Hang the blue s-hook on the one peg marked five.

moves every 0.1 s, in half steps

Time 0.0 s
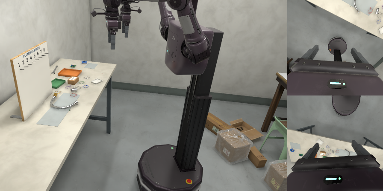C527 R473588628500600500523500403110e528518682 L463581539500600500477500597110e538515518

R504498499 L504500499
B501501504
B504503515
B508505529
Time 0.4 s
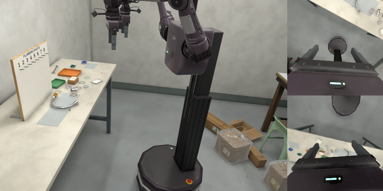C527 R472587625500600499526499403110e526518681 L464581535500600500474500597110e539515517

L501500492 B512507543
B515510554
B517512563
B518513568
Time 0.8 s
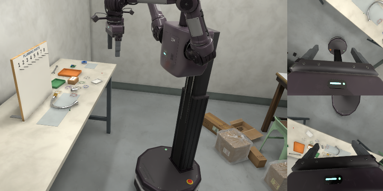C527 R462588599500600500542500409110e508518665 L469582509501600500458500591110e546515506

R506498499 B519513571
B519513571
B518512568
B516511561
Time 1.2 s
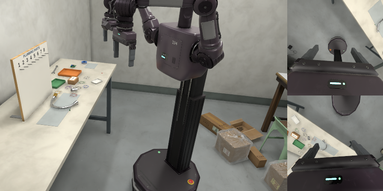C527 R457588566500600500560500420110e487518641 L484581480500600500440500580110e560515494

B514509551
R505498503 B511507539
B507505526
B503502512
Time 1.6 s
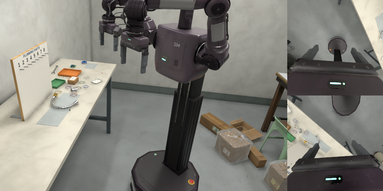C527 R458588549500600500569500427110e478518625 L493581466500600500431500573110e569515487

hold
hold
hold
hold
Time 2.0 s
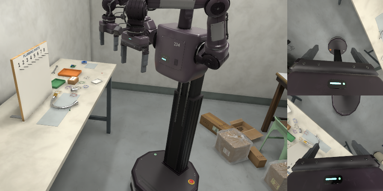C527 R457587551500600500568500427110e478518625 L493581468500600500432500573110e569515488

hold
hold
hold
hold
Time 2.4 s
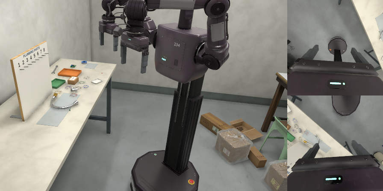C527 R457588550500600500569500427110e478518624 L493581467500600500431500573110e568515487

hold
R498510511500494500460
R490522522500484500460
R477542543500472500460
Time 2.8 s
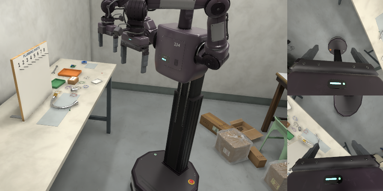C527 R455591553500600500575500433105e477519626 L493581467500600500431500573110e568515487

R466560561500460500500e493524542
R458572574500454500460e502524546
R455578581500450502460e496532549
R455580581500448502463e492538546
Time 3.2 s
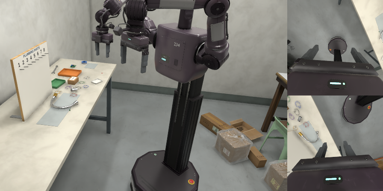C527 R446608570501600500593499464047e476526638 L493581467500600500431500573110e568515487

R455580581500446502500e499530539
R455580581500446502500e502526532
R455580581500448502500e499526527
R453580581500448502500e496524521
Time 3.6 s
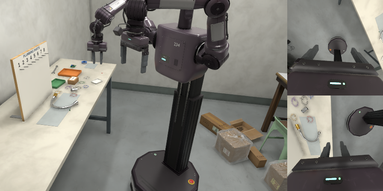C527 R435627587501600499600499505032e476533646 L493581467500600500431500573110e568515487

R454578583500446502500e494518513
R454578583501446504500e493514505
R452580584501448504500e486514498
R452580584502448502500
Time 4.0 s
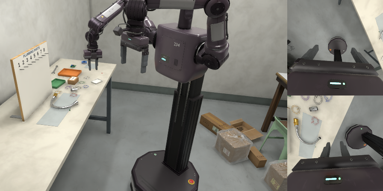C527 R424645605501600499590499544032e475537649 L493581467500600500431500573110e569515487

R454580583502446502500
R453580581500446502500
R453580581500448502500
R453582581501448504500
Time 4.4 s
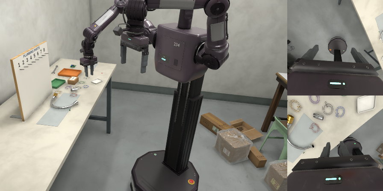C527 R414663623501600500565499576032e468543647 L493581467500600500431500573110e569515487

R455584577501448504500
R461584568500450502500
R469580554500456502500
R477568541500464502500
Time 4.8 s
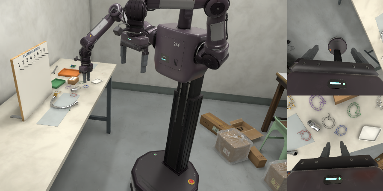C527 R406682637501600500534500594032e460556647 L493581467500600500431500573110e569515487

R483554529500472502500
R491536518500480502500e487538498
R498520511500488502500
R501506504
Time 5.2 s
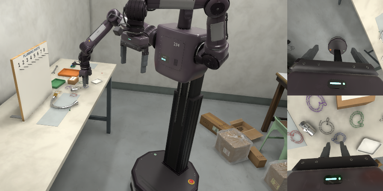C527 R404690640501600500521500598032e457564647 L493581467500600500432500573110e569515487

hold
hold
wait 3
R506494501
hold
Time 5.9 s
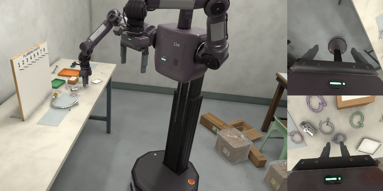C527 R404690640500600500521500598032e457564647 L493581467500600500431500573110e569515487

hold
hold
hold
R502500500
R498504500500498500500
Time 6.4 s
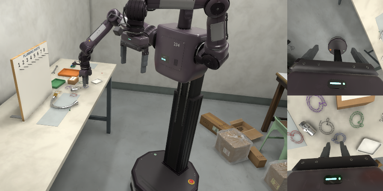C527 R404690640500600500521500598032e457565647 L493581467500600500431500573110e569515487

R498504500
R498504500500498500500
R498504500
R500504500500498502500
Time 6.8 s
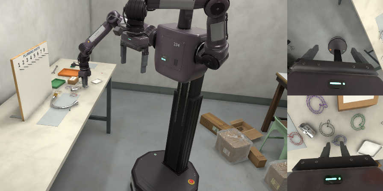C527 R402692640501600500519500598032e456568647 L493581467500600500431500573110e569515487

R498502500500498502500
R498502500500498500500
R498504502500498500500
R500504502
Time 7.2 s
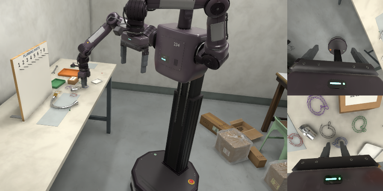C527 R401693640500600500518500598032e456570647 L493581467500600500431500573110e569515487

R504504499
R508506499
R508506499
R508506499
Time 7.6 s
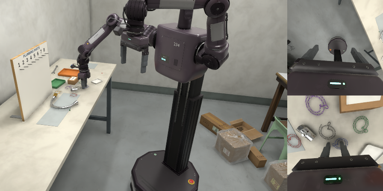C527 R401695640500600500518500598032e456572647 L493581467500600500431500573110e569515487

R508506499
R508506499
R504496501
hold
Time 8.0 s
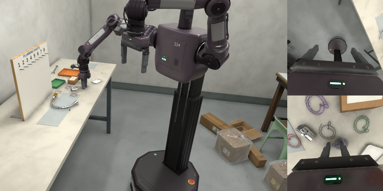C527 R401696640500600500518500598032e456573647 L493581467500600500431500573110e568515487

hold
hold
hold
hold
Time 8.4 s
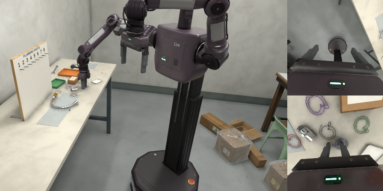C527 R401696640500600500518500598032e456573647 L493581467500600500431500573110e569515487

R506496501500500500497
hold
R506496501500498500497
R506496501500498500497
R506496499500500500497
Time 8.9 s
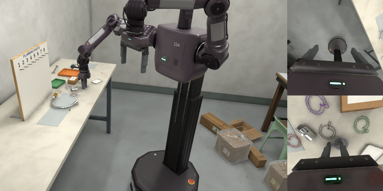C527 R401696640500600500517500599026e456572647 L493581467500600500431500573110e569515487

hold
R504496501500500500497
hold
R504496501500500500497
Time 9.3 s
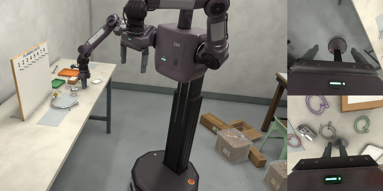C527 R401696640500600500517500599021e456572647 L493581467500600500431500573110e569515487

hold
R506496501500500502497
hold
R506496501500500500497
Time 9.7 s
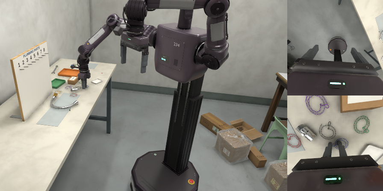C527 R401696640500600500517500599021e456572647 L493581467500600500431500573110e569515487

R504496501500500500497
R504496501500500500497
R504496499500500500497
R504496499500500500497
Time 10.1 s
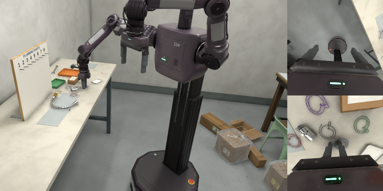C527 R401696640500600500517500599021e456573647 L493581467500600500431500573110e569515487

R504496501500500500497
R506496501500500500497
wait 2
R506496501500500500497
hold
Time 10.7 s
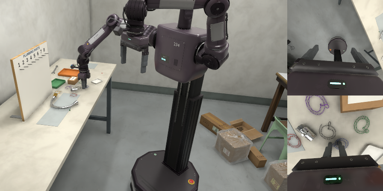C527 R401696640500600500517500599021e456573647 L493581467500600500431500573110e569515487

R506492501
R504484501
R504468499500502502500
R506450499503504504500
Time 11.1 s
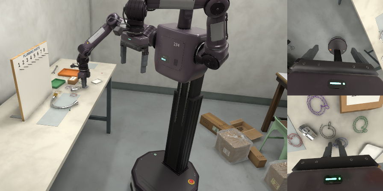C527 R401693640500600500518500598021e456570648 L493581467500600500431500573110e569515487

R504432499507512507500
R506416501513530514500
R506410501518544521500
R506408501521550525500
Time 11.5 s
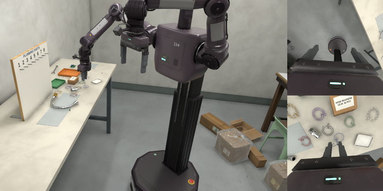C527 R401676639490599510538494592021e461553647 L493581467500600500431500573110e569515487

R506410501519550529500
R504412501518550533500e527446491
R504412501514550536500e525454490
R504410499513550538500
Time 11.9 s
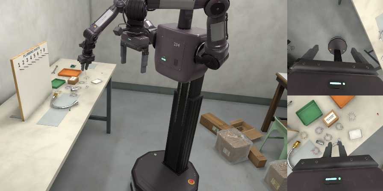C527 R402656640474592530571497570021e468540645 L493581467500600500431500573110e568515487

R504412499511548541500
R502412500510546543500
R500412502508544545500
R497414509504542548500
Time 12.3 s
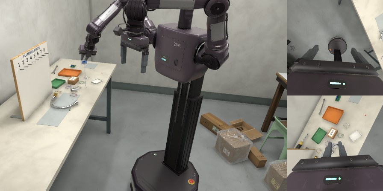C527 R402637640460578548589520542021e472534644 L493581467500600500431500573110e568515488

R492420522503540550500e505480483
R486430539503536552500
R479444556501534555500
R474462570499532555500
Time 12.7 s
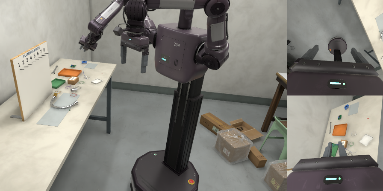C527 R398622648448558562582555517021e474530642 L493581467500600500431500573110e568515488

R471476578498528557500
R471486580496524560500
R473490576496520558500
R476490569497516551500
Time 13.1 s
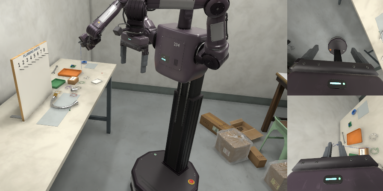C527 R391618665440535572553585502021e471535644 L493581467500600500431500573110e568515487

R478492561496512545500
R482494550497508539500e481526505
R485494541498506533500
R490494534497504527500
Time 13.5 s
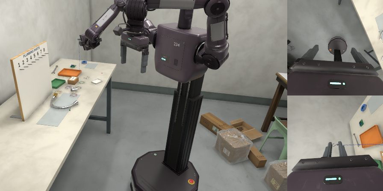C527 R386617677437518576524597497021e468540645 L493581467500600500431500573110e569515487

R494494525498502521500
R496494515498502513500
R499496508499500506500
hold
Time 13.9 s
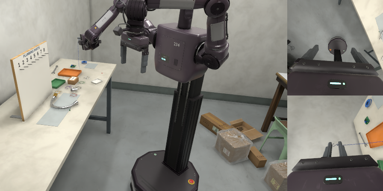C527 R384616681437513576514599495021e467542646 L493581467500600500431500573110e569515487

hold
hold
hold
hold
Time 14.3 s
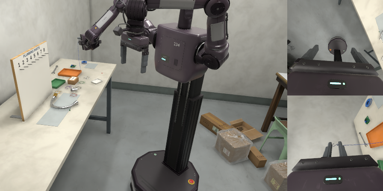C527 R385616681436513576513599495021e467542646 L493581467500600500431500573110e569515487

hold
hold
hold
hold
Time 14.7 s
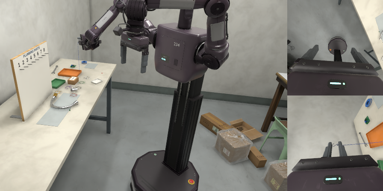C527 R385617681436513576514599495021e467542646 L493581467500600500431500573110e569515487

hold
hold
hold
hold
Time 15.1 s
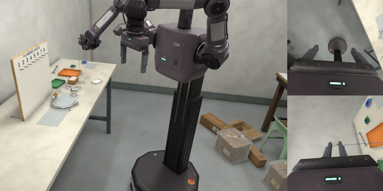C527 R385617681436513576514599495021e467542646 L493581467500600500431500573110e569515487

hold
hold
hold
hold
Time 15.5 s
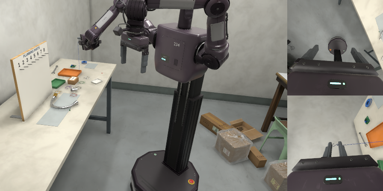C527 R385616681436513576514599495021e467542646 L493581467500600500431500573110e569515487

hold
hold
B504505504
B512515513
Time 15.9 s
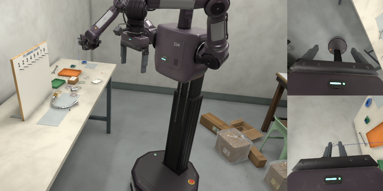C527 R384617680436513576514599495021e467542645 L493581467500600500431500573110e569515486

R505496493 B520526523
R505492485502502502500 B527535531
B532543537
B535547541
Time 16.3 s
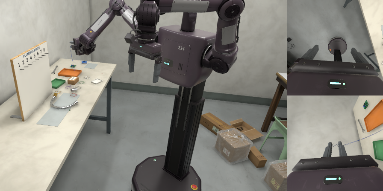C527 R377617644430512570514599496021e463543618 L505581442500600500425500566110e579515468

B535548541
B534546540
B530541536
B525533530
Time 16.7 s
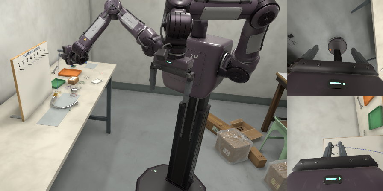C527 R374616595422512561514599498021e462542580 L526581410500600500417500556110e595515446

B518524521
B510513512
hold
hold
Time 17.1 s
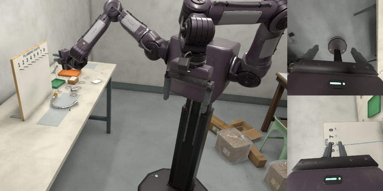C527 R374616578419512558514599499021e462542567 L534581399500600501415500553110e602515439

hold
R500498498500498500500
hold
hold
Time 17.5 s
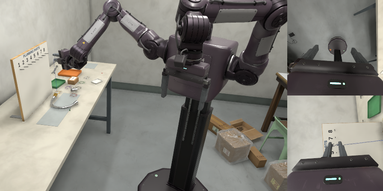C527 R373617580419512557514599499021e462542567 L533581401500600500415500553110e601515439

hold
hold
hold
hold
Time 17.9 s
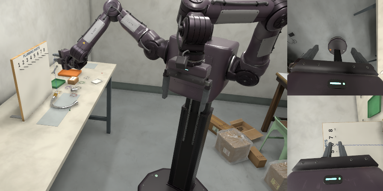C527 R374617579419512557514599499021e462542567 L533581401500600500415500553110e601515439

hold
hold
hold
hold
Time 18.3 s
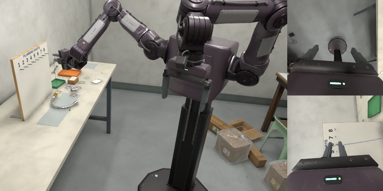C527 R374617579419512557514599499021e462542567 L533581400500600500415500553110e601515439

hold
hold
hold
hold
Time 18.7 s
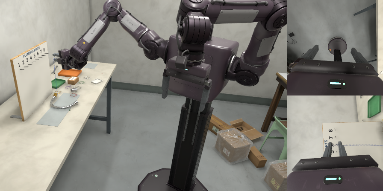C527 R374617580419512557514599499021e462542567 L533581401500600500415500553110e601515439

hold
hold
hold
hold
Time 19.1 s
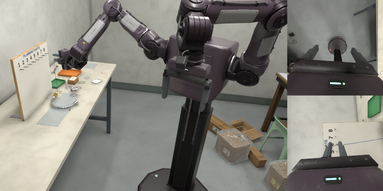C527 R374617579419512557514599499021e462542567 L533581401500600500415500553110e601515439

hold
hold
hold
hold
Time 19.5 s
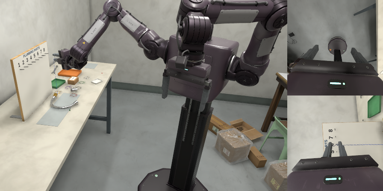C527 R374617579419512557514599499021e462542567 L533581401500600500415500553110e601515439

hold
hold
hold
hold
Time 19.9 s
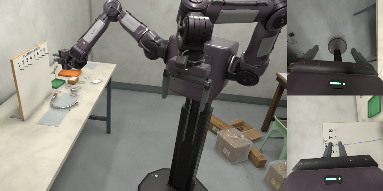C527 R374617579419512557514599499021e462542567 L533581401500600500415500553110e601515439

hold
R499498496
R493500493
R483504487
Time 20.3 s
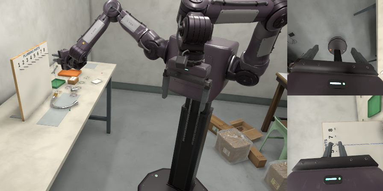C527 R373617579419512557514599499021e462543567 L533581401500600500415500553110e601515439

R474506480
R467510475
R463508476
R464506482
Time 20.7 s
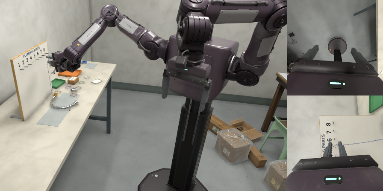C527 R365619574419512558514599499021e458550567 L533581401500600500415500553110e601515439

R468506489
R473504497
R478500500
R486498500
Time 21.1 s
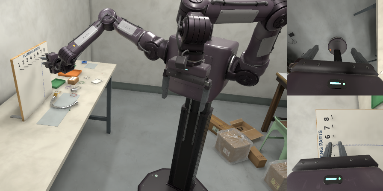C527 R358621572419512558514599499021e456554567 L533581401500600500415500553110e601515439

R494498501
hold
hold
hold
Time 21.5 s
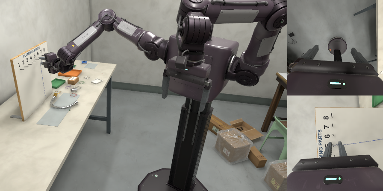C527 R356621572419512557514599499021e456554567 L533581401500600500415500553110e601515439

hold
hold
hold
R504496499
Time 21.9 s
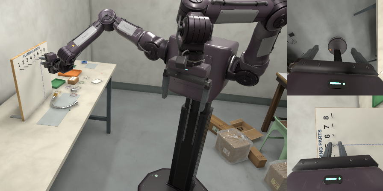C527 R356621572419512557514599499021e456554567 L533581401500600500415500553110e601515439

hold
hold
hold
hold
